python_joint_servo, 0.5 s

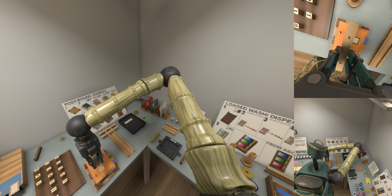R joints 110 25 74 126 -74 -75 -105, 497 50 109, -8 -2 -100, 35 -94 -1, 23. Torso joints 560. Base. Head -29 30. Camera 130 -45 634, 76 -42 -50, -49 -87 0
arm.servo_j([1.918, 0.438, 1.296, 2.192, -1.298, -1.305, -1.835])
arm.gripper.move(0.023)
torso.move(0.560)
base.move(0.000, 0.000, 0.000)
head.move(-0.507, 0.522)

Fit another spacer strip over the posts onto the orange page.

arm.servo_j([1.900, 0.390, 1.293, 2.183, -1.317, -1.285, -1.795])
arm.gripper.move(0.019)
